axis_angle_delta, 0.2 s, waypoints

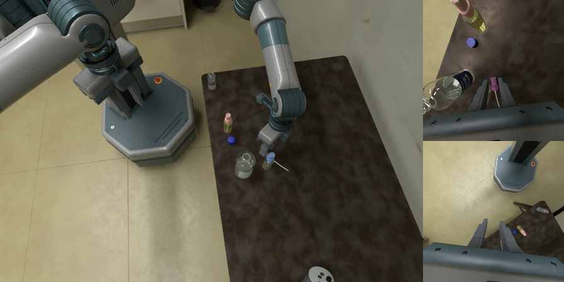R 462 -221 346, 0 0 -100, 0 100 0, 35. L 757 5 43, 0 -14 -99, 10 99 -14, 29. Camera 834 -349 903, -27 28 -92, 79 61 -4

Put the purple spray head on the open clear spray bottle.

right position: 0.0 0.0 0.0; rotation: -0.99 0.12 0.10 0.1
left position: 0.1 -0.3 -2.3; rotation: -0.38 -0.92 -0.06 0.7
